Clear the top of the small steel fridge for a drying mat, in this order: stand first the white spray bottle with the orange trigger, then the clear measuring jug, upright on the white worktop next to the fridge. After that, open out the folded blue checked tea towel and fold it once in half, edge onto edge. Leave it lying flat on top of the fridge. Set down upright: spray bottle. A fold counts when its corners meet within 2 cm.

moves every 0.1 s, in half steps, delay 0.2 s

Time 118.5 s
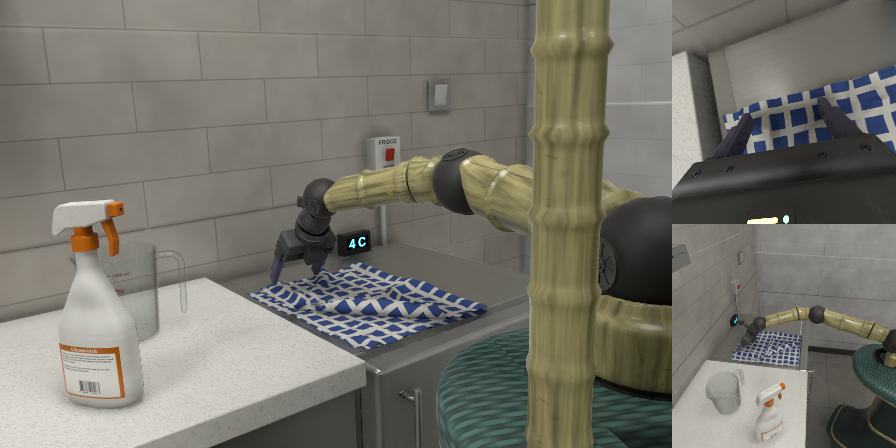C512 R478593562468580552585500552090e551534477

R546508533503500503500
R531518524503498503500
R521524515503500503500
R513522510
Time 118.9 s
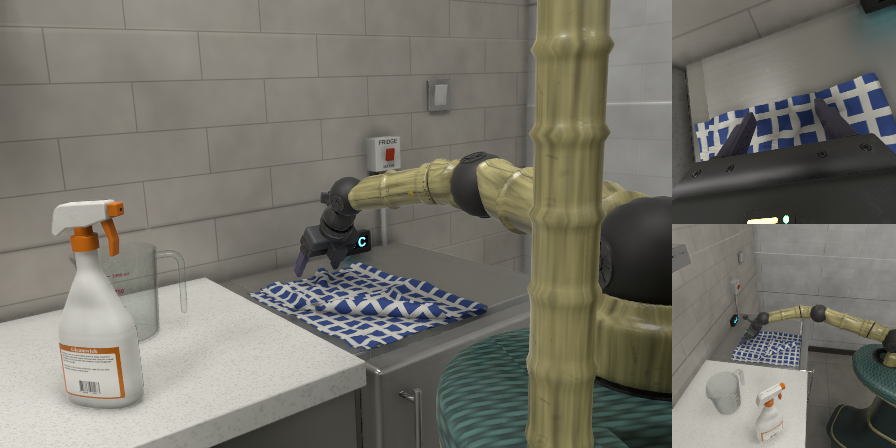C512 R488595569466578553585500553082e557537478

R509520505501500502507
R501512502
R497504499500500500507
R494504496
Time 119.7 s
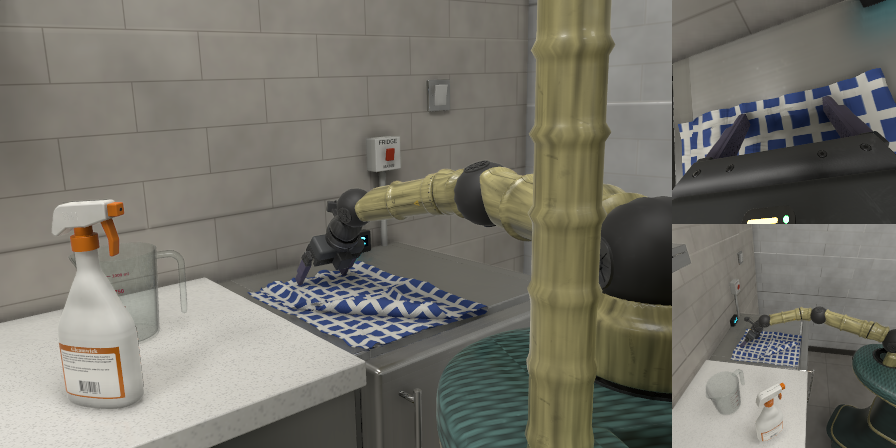C512 R488598570466576555585500553103e558539478

R493504494
R496504495
hold
hold
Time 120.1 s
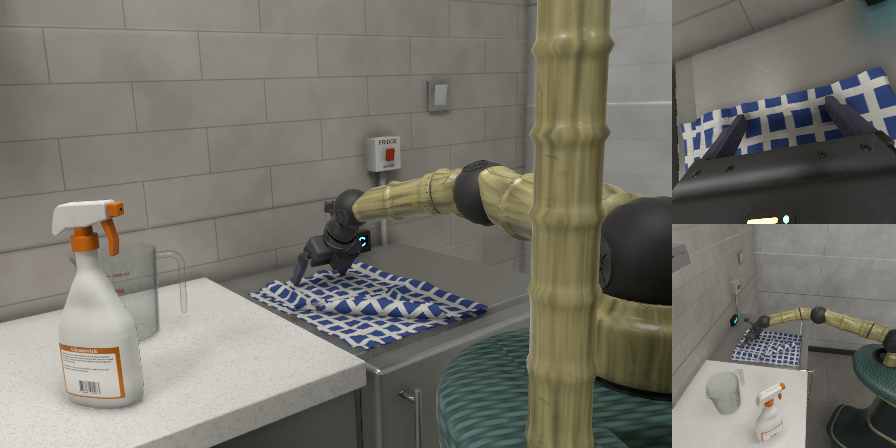C512 R487598569466576555585500553109e557539478

R497494497
R493482494497500499495
R481472484499498498500
R466472475499496498490
R452482468497494499500
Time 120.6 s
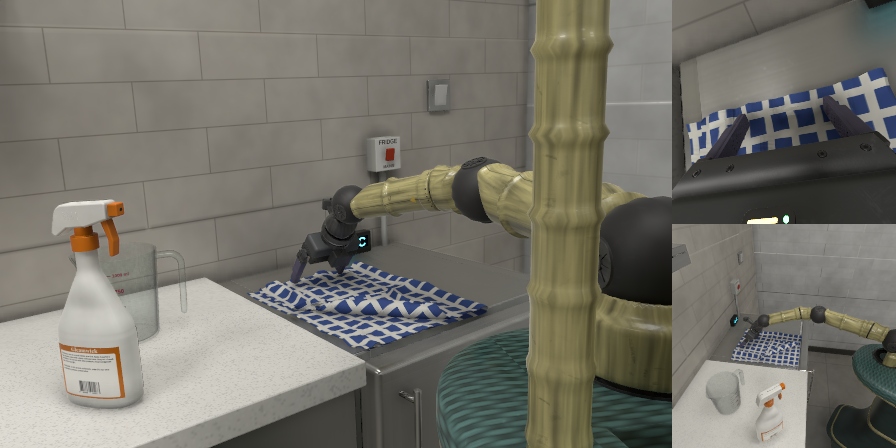C512 R485595567466577554585500553104e557536478

R442494459495492498489
R437498456497492497500
R438496458497492497491
R440496458497492497500
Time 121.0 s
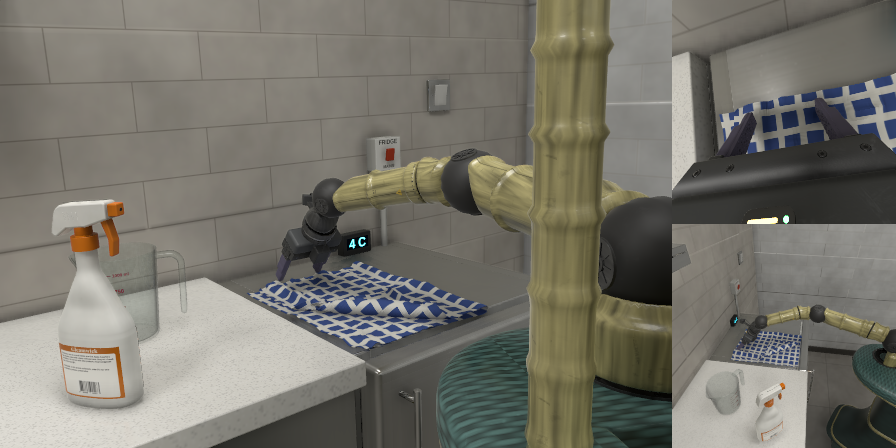C512 R473593559464579551582500558083e551534477

R445496460497492497496
R458498470497494497500
R473498481497496499500
R487500490
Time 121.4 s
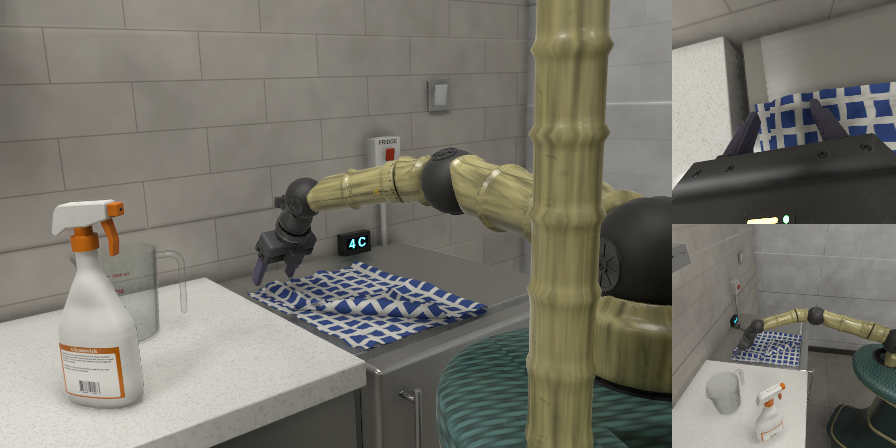C512 R462592551464581547578499562070e543533475

hold
hold
R503500507501502502500
R509500516503506503494
R518502529506512504500
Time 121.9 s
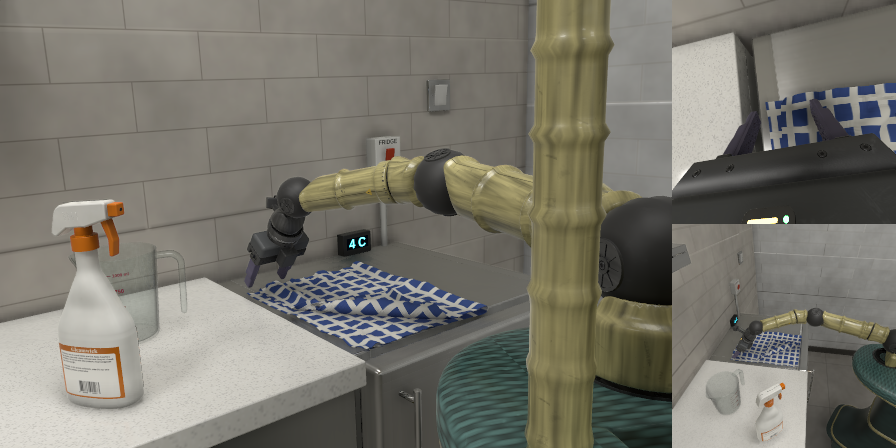C512 R460592550463581546578500563070e541534474

R525502540507516506491
R525506541507516506500
R521508537507514506500
R514516524503510503500
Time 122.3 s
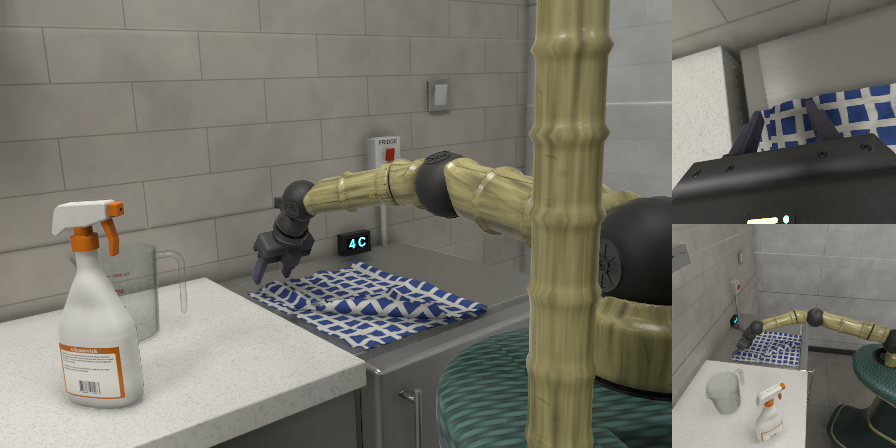C512 R464593557465578552583500555060e542535474

R507522512503504501500
R502522506
R501518502500500500508
R497510499
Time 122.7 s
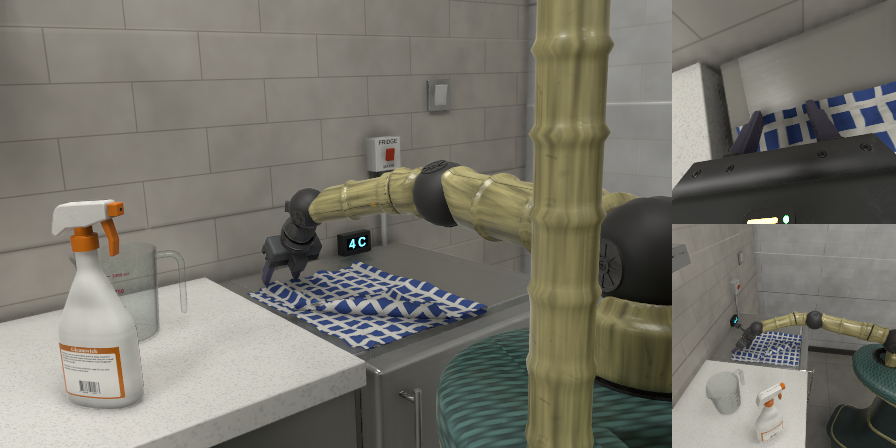C512 R467597562466575556586501550060e541539474

R493504494500500500508
R491504493
R491504495500500500509
R489504494
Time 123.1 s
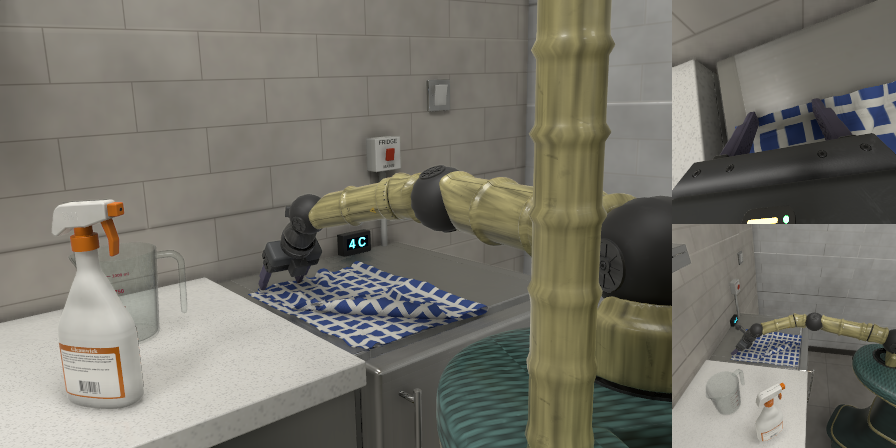C512 R466598562467575557587501550076e540540474

R491504495498500501508
R491504493
R491504493498500501509
R491504493
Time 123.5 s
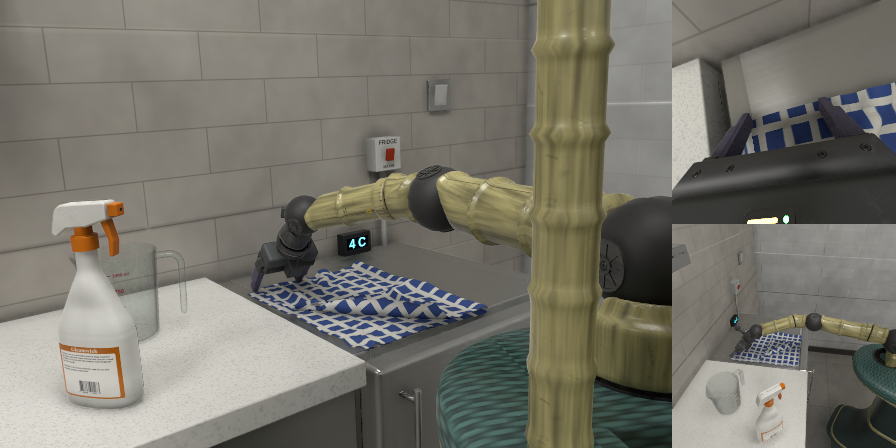C512 R464598561467575557587500550093e539540473

R491504495498500501507
R491504493
R491504493
hold
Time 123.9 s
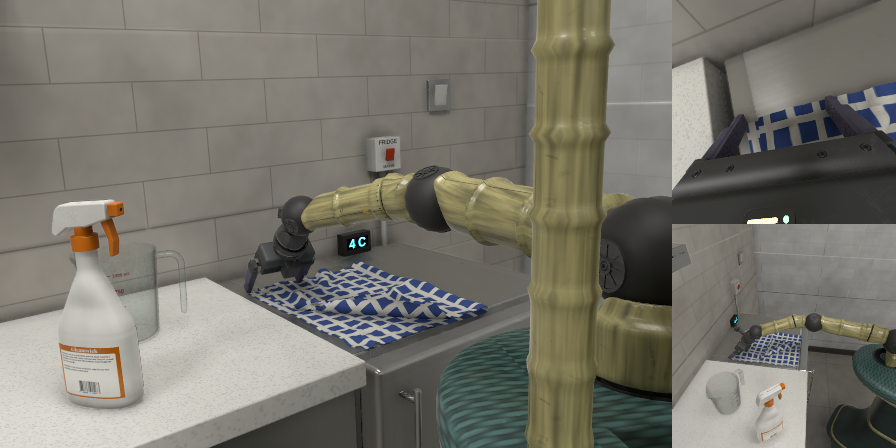C512 R463598560467575557587500550109e537540473

hold
hold
R501490497497500499500
R508474493497500497492
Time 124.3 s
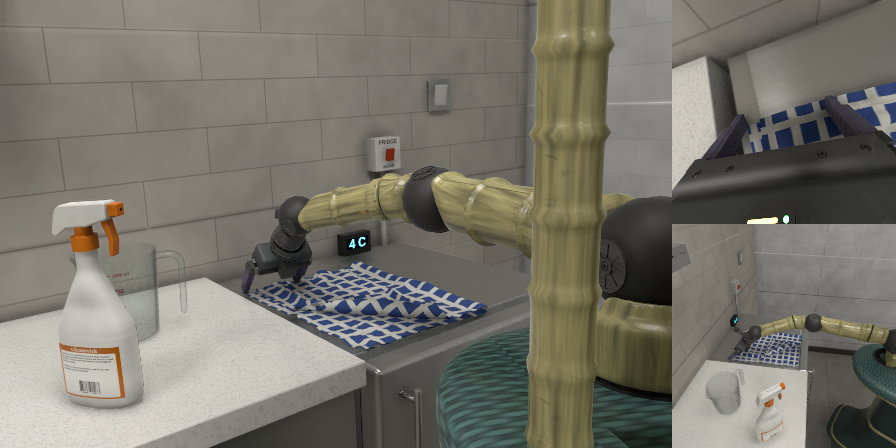C512 R462598559467575557587500550109e537540473

R527464487494498496500
R550464480489494494485e564462519
R579468472483490490500
R599472466480488487485
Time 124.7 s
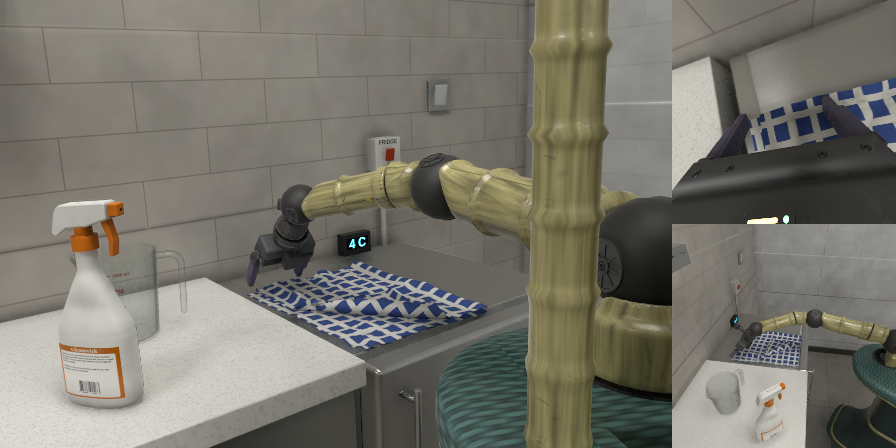C512 R467592556468579553586500552086e544533475

R608474463479486485500
R607476461476486484488
R605482462479488485500
R598490465480488487495
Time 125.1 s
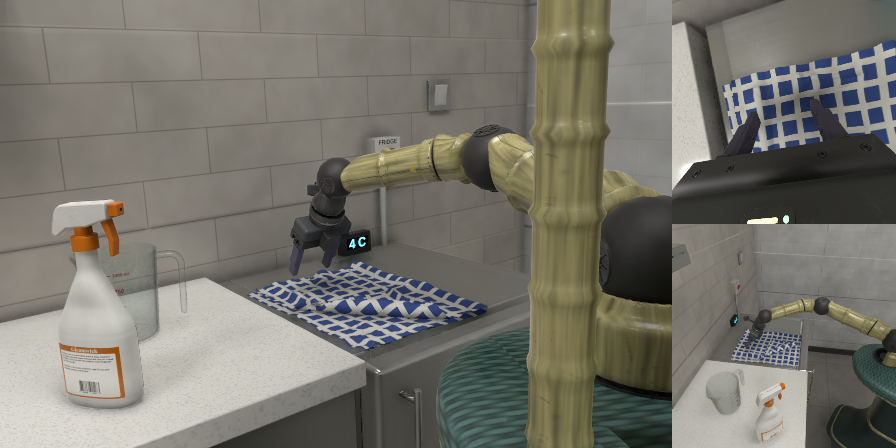C512 R490586549473589537580499560059e565524478

R590498466481488486500
R582504469483490485494
R579508470483490485500
R575512472484490487500
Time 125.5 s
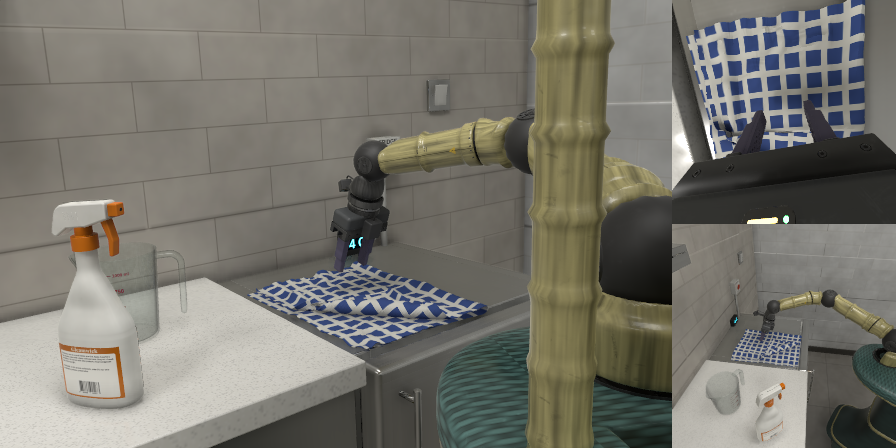C512 R510585541481595523575499566048e580520477

R560510478487492490500
R543508483491494493500
R521504489
R507502497499500498497
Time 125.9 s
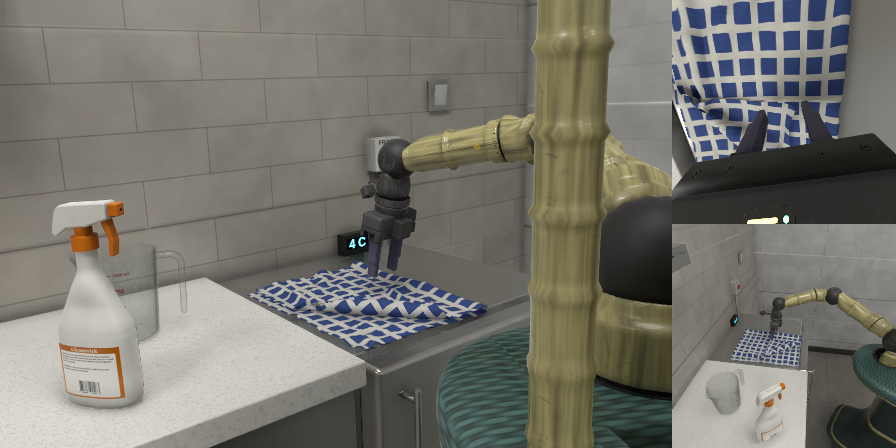C512 R523588536487598513571500571048e587519476

hold
hold
hold
hold
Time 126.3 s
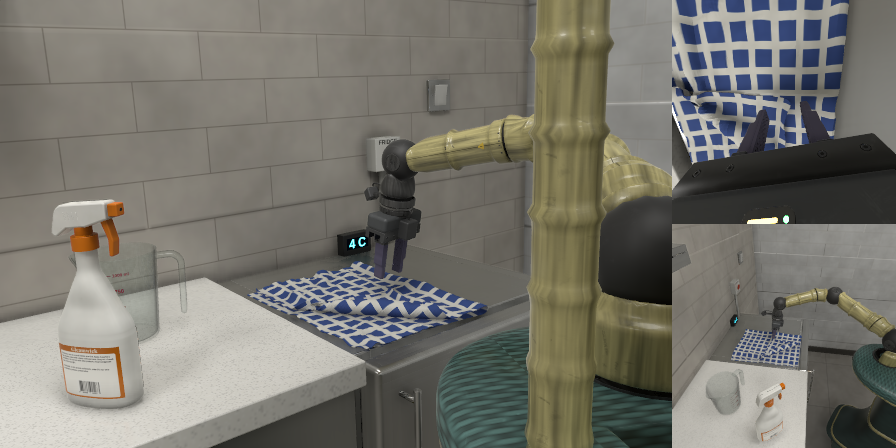C512 R524588536488598513571500571045e588519476

R499500498500502500500
R499502498497506499500
R501508497497512499500
R500512496499518498500
R502516495499524498500
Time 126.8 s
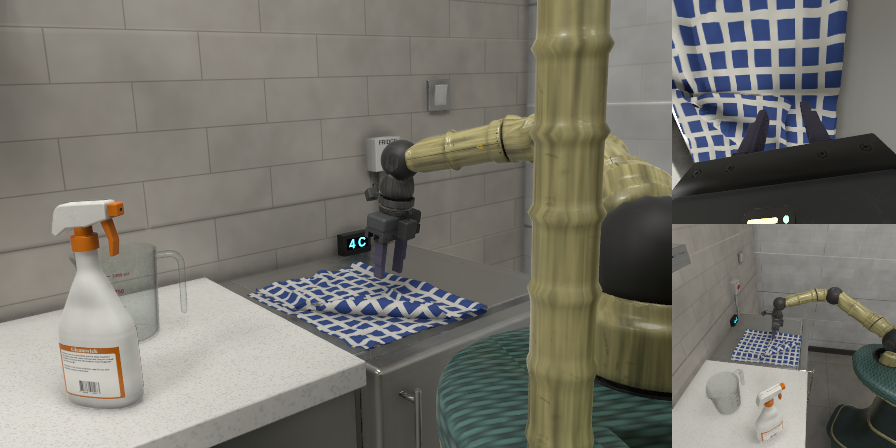C512 R524589536489599512574500567045e587519476

R500518494497528499500
R500516496497526499500
R500516496497522499500
R500518496499514498500
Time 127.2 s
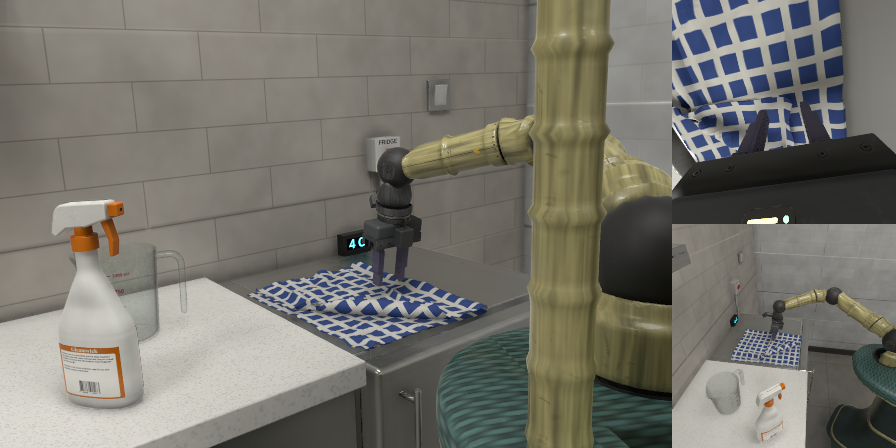C512 R524592535492599513585500552045e586519477

R499524498500508500500
R500524500
R502520499
hold
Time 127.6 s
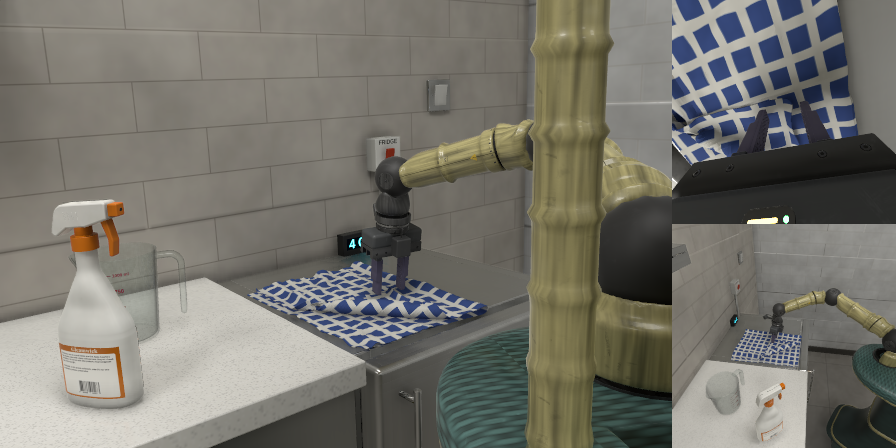C512 R524597534493599513589500545045e585521477

hold
R500498500500500500494
hold
hold
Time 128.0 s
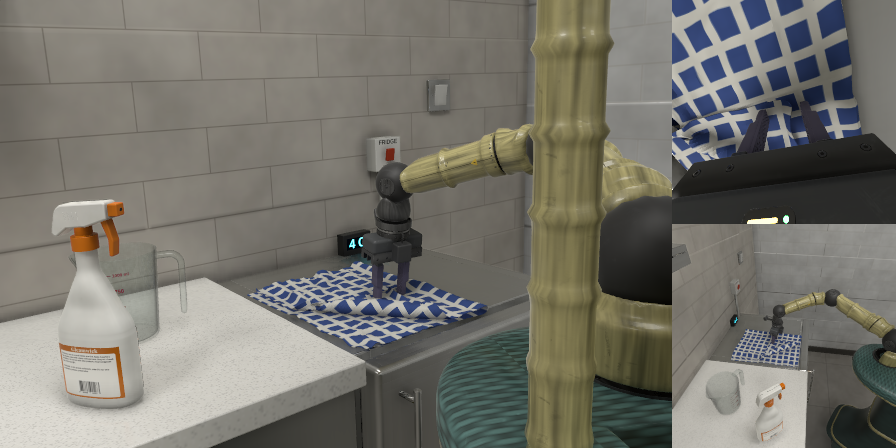C512 R524599534493599513589500545043e585522477

hold
R499498498500500500493
hold
hold
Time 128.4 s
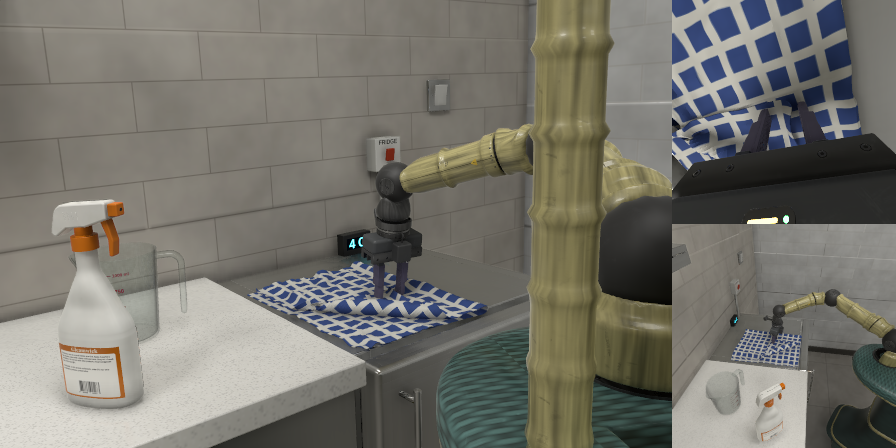C512 R524598534493599513589500545032e585522477

R500498500500500500494
hold
R500498500500500500493
hold
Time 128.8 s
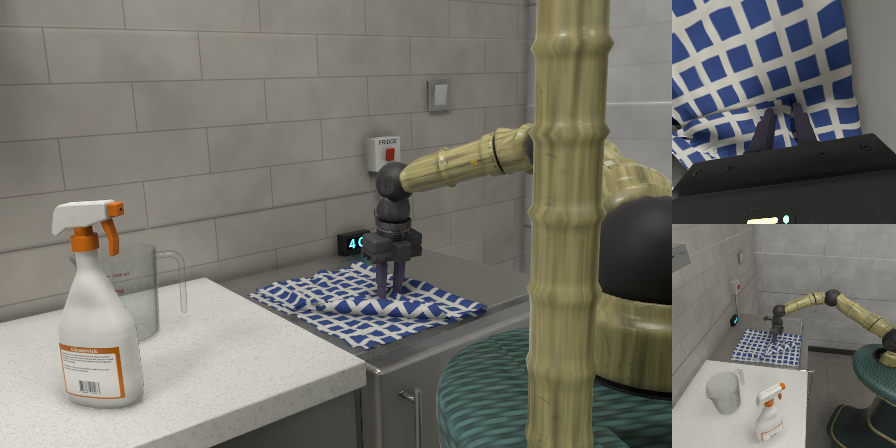C512 R524598534493599513589500545026e585522477

R500498500500500500494
hold
R500498500500500500497
hold
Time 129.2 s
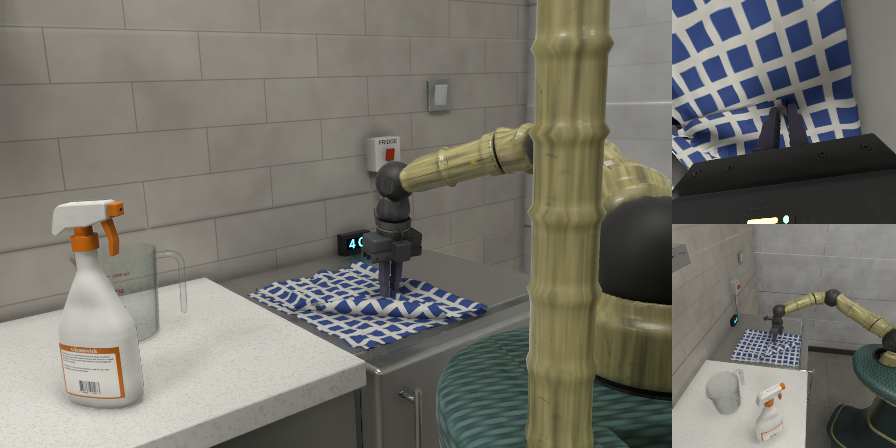C512 R524598534493599512589500545013e585522477

R499498498
hold
hold
hold
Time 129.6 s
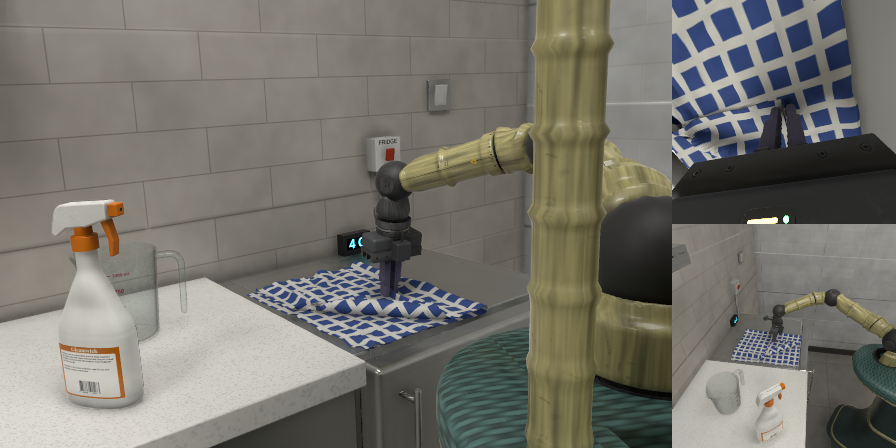C512 R524598534494599512589500545009e585521477

R500500500500500500503
R500498500500500500503
R500498500500500500495
hold
R500500500500500500495
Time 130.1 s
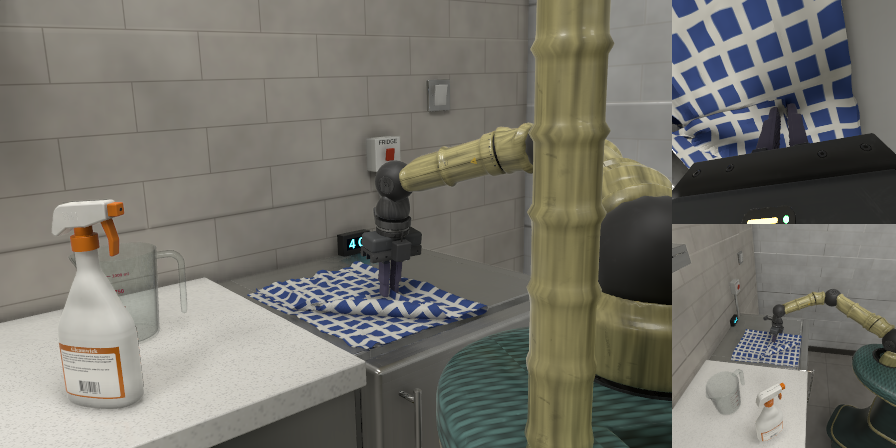C512 R524598534494599512589500545004e585521477

hold
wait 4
R499498498
R498490496499498498500
R500482494501494497500
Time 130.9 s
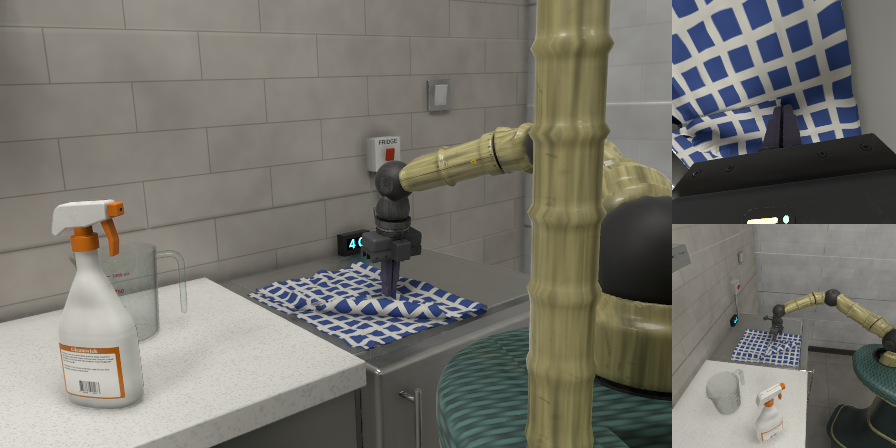C512 R524598534494599512589500545002e585521477

R498472490502492495500
R498466486501490493500
R497468488500490494500
R499478492500494496500
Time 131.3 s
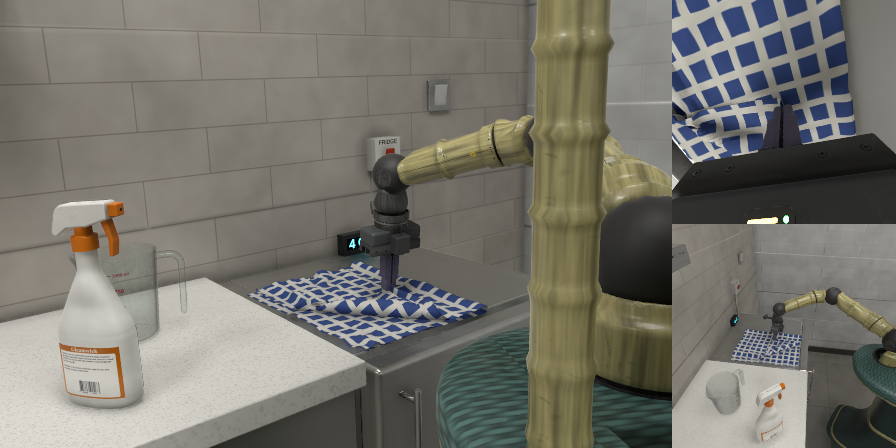C512 R523592532496599513586496550002e585517476

R500490496
R499496498500498500500
hold
hold
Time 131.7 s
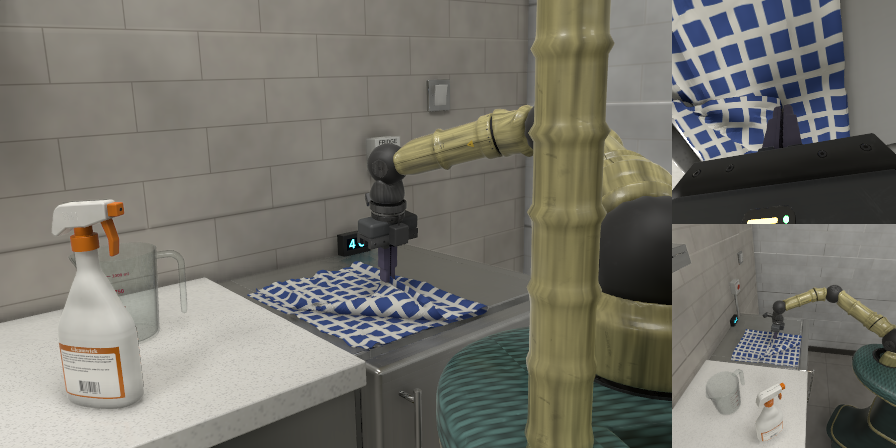C512 R523589531498599513585495553002e584515476

R500494496501496497500
R497488488502490495500
R494476479503482492500
R492466469505476491500
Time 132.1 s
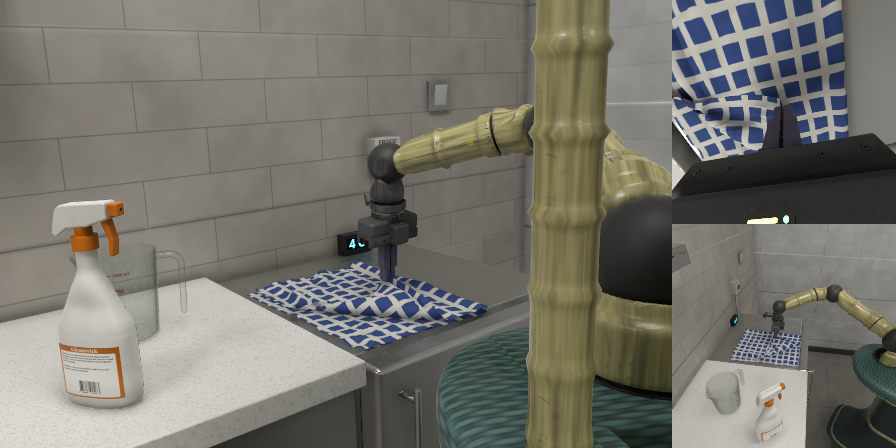C512 R523588530499599514583493556002e584514476

R491458463506472489500
R490460459506468487500
R488466455507466486500
R490476454510466487500
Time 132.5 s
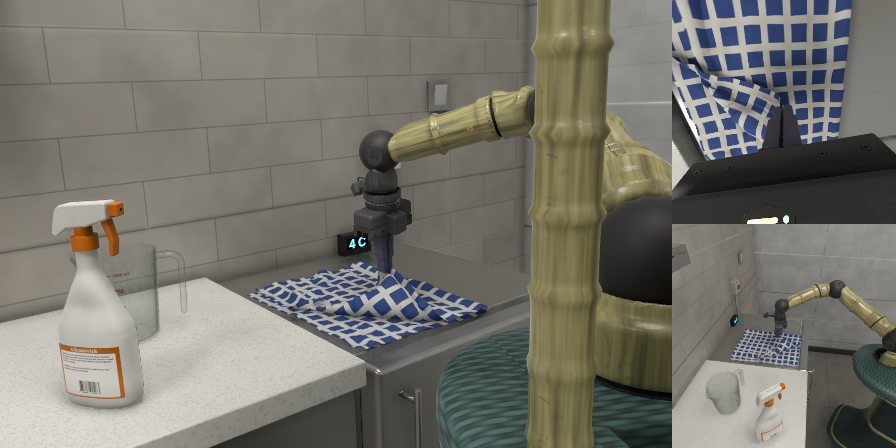C512 R521580522504598518569484571002e584505473

R490484454513468488500
R490488454513468490500
R490490454513468488500e506476487
R491490456513468488500
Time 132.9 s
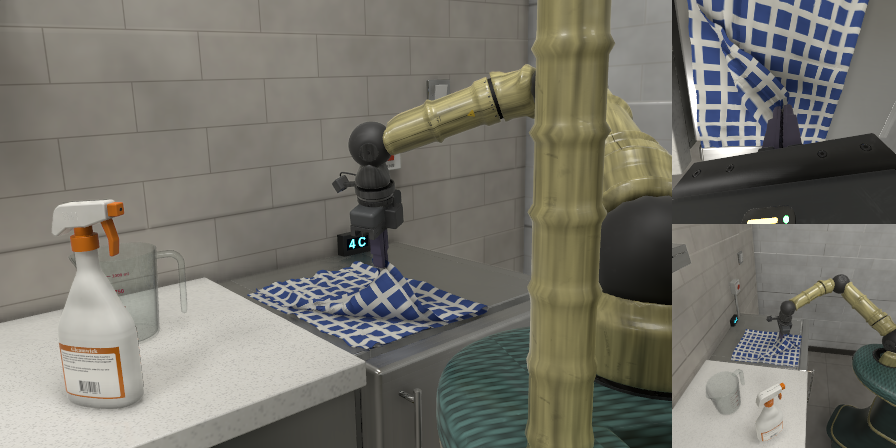C512 R519576512506596529547472584002e585497469

R491492456513468490500
R491494456511468491500
R490502454512468493500
R491512456515466494500
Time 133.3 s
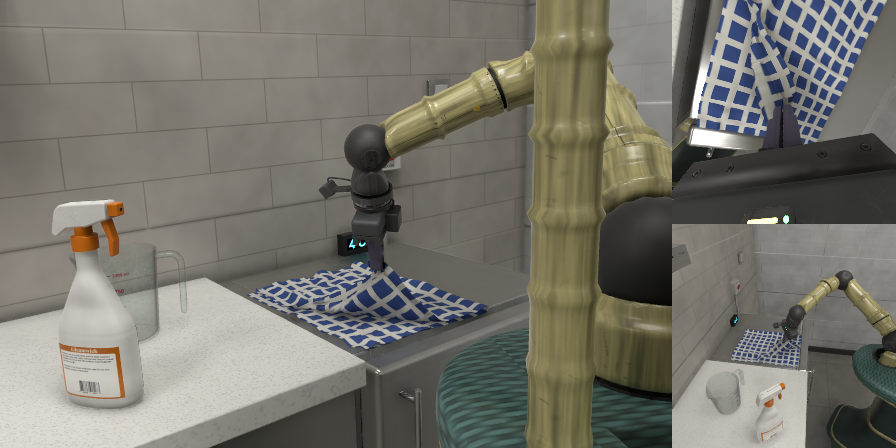C512 R517575502505592539523461589002e585492467

R492518458516466496500
R491520461514468498500
R491522461514468498500e504508505
R490524459514466498500e503512507
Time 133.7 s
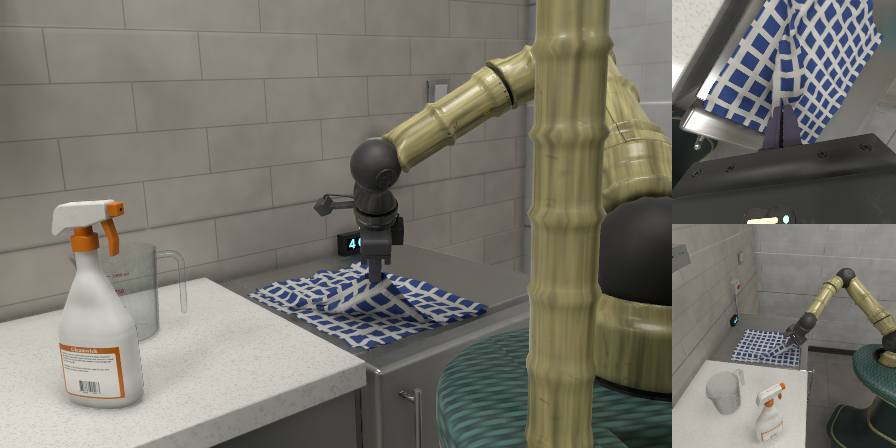C512 R515578493497587550500450587002e585490465

R491526463514466498500e502516510
R493532466513466501500e505526513
R491538473512466502500e512538519
R493542477510466504500e516544519
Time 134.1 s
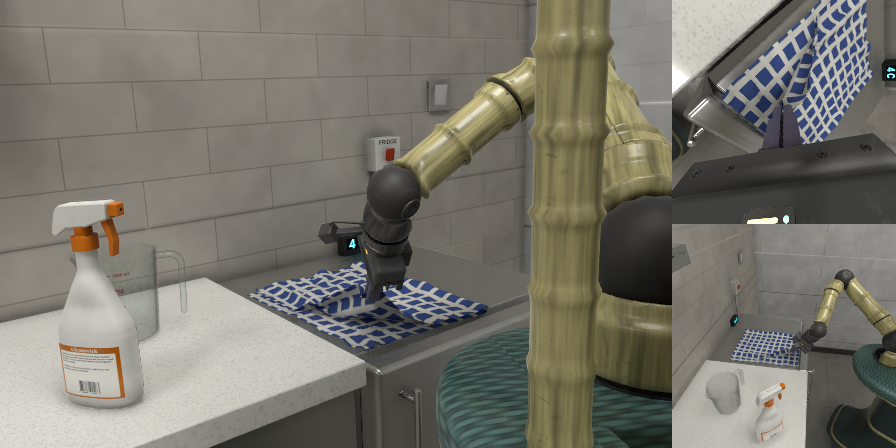C512 R512584485484581557478441578002e586494467

R494540479510468504500e510532513
R494536479510472504500e499520509
R493524483508478503500e495510504
R495514489504486500500e494502502
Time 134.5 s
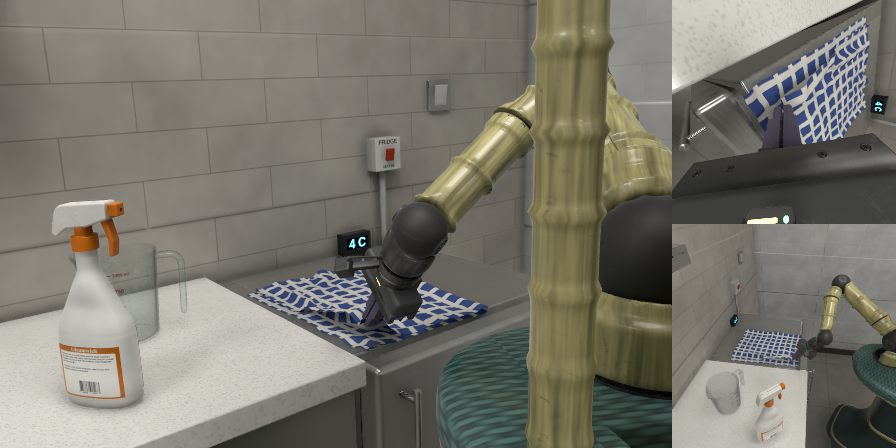C512 R511592481469576557464435567002e588500470

R500506496e498498501
R500502500500498500500e500498500
hold
hold
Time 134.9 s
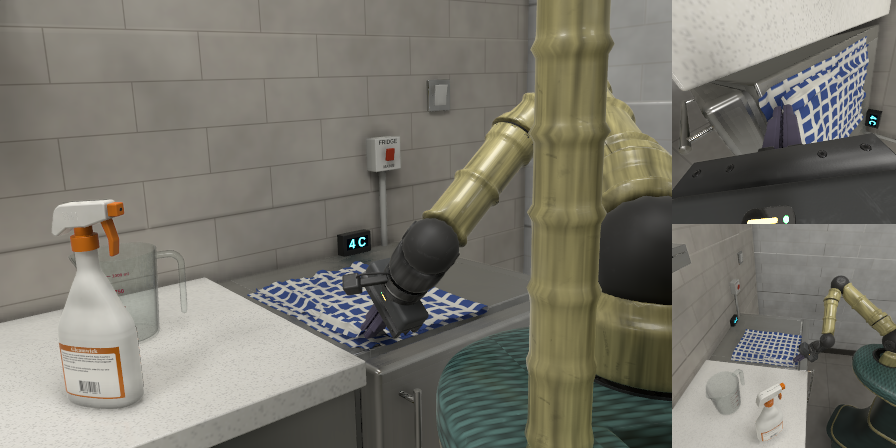C512 R510595479464574556459433562002e587501471

R497502493
R493504488
R490506485
R490508485
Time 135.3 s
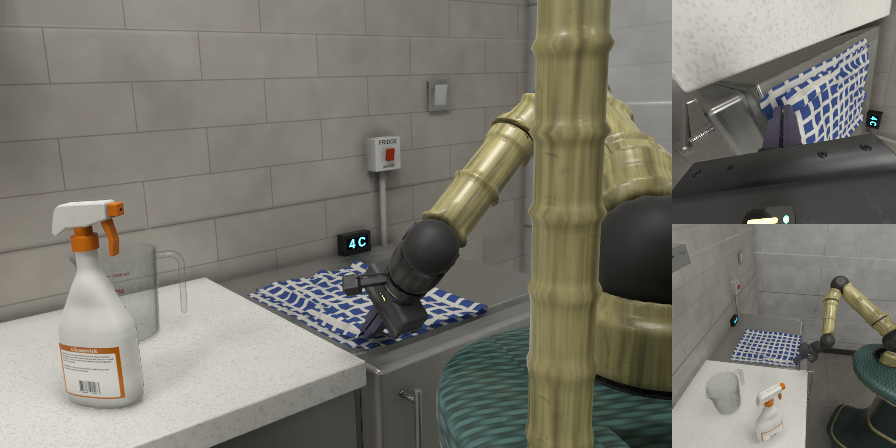C512 R510595478463574556459433562002e585502471

R492510486
R493510488
hold
hold
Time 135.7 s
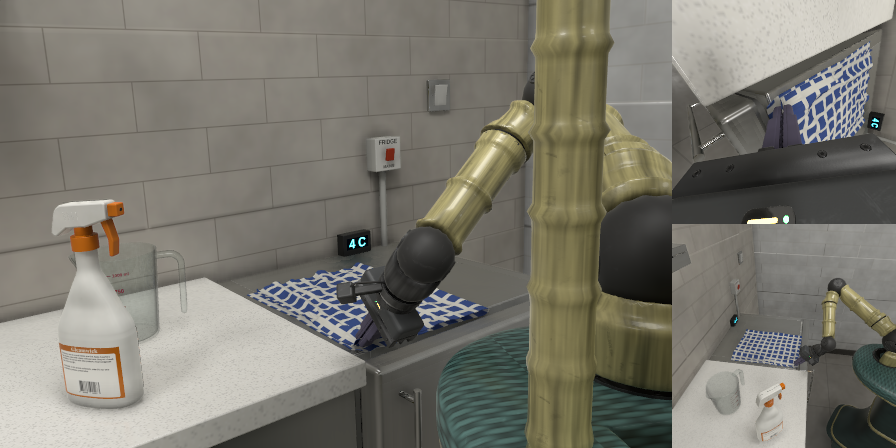C512 R508597475464574556459433562002e581505473

hold
R499496503500500500510
R495492504500500500518
R496490506
R496492506
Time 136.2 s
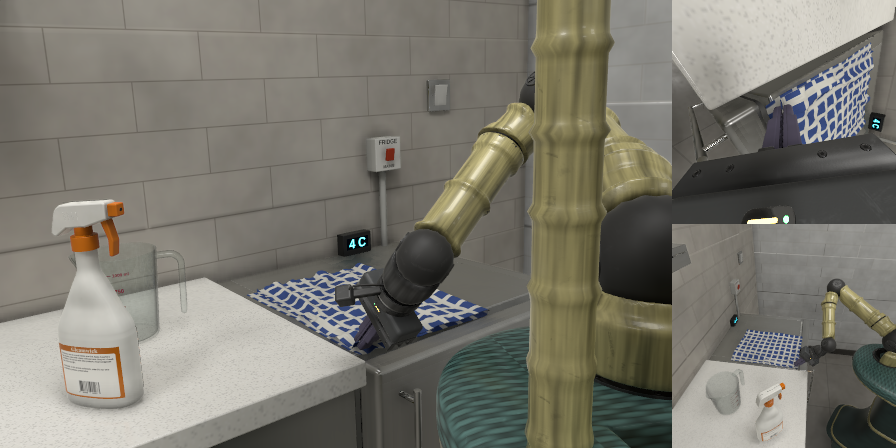C512 R507597475464574556459433562016e581504473

hold
R500496500
R506488493e509496496
R511480485
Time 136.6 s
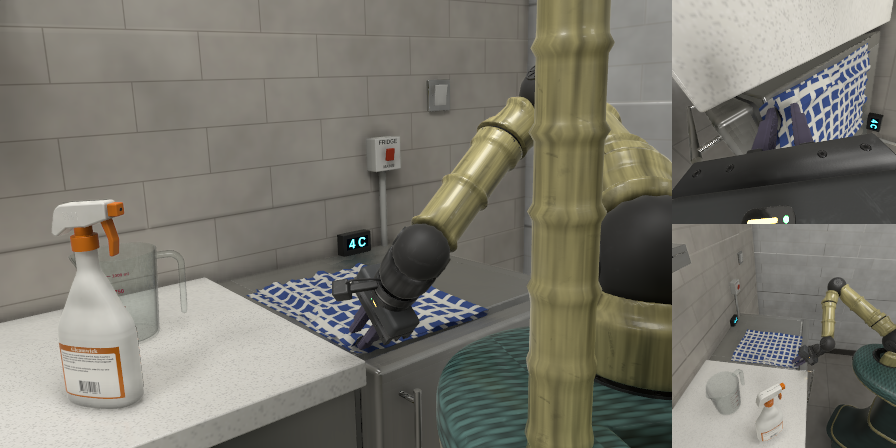C512 R507596476464575556459433562020e581502472

R514474481
R514472481500502500503
R514466492494508502500
R515460509489516505507e525456472
